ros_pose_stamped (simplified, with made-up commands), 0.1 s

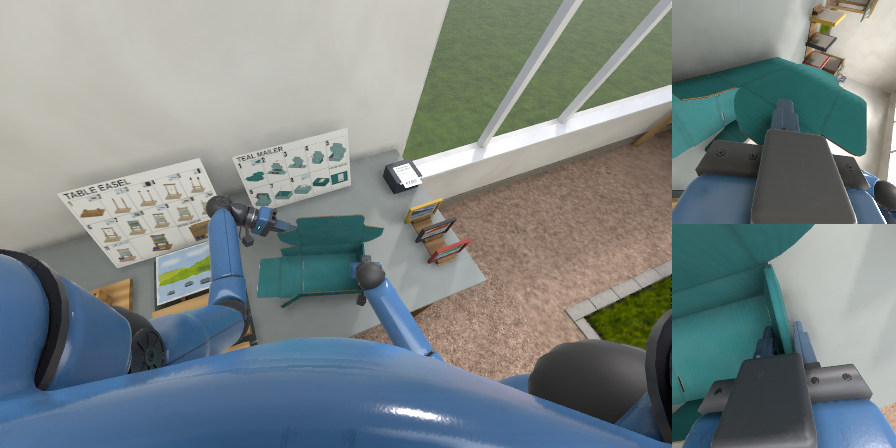R 426 -67 36, 47 2 -88, 5 -100 0, 27. L 480 166 170, 1 -86 -50, 6 -50 86, 0. Base. Camera 96 4 887, 50 3 -86, 7 -100 0
right_pose: {position: {x: 0.4264, y: -0.0670, z: 0.0357}, orientation: {x: -0.970, y: -0.026, z: -0.241, w: 0.006}}
right_gripper: {position: 0.0273}
left_pose: {position: {x: 0.4799, y: 0.1662, z: 0.1701}, orientation: {x: 0.866, y: 0.030, z: -0.012, w: 0.499}}
left_gripper: {position: 0.0000}
base: {forward: 0.0000, left: 0.0000, turn_left: 0.000}

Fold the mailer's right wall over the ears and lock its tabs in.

right_pose: {position: {x: 0.4293, y: -0.0733, z: 0.0281}, orientation: {x: -0.966, y: -0.026, z: -0.258, w: -0.006}}
right_gripper: {position: 0.0220}
left_pose: {position: {x: 0.4802, y: 0.1662, z: 0.1698}, orientation: {x: 0.866, y: 0.030, z: -0.012, w: 0.499}}
base: {forward: 0.0003, left: 0.0000, turn_left: 0.000}
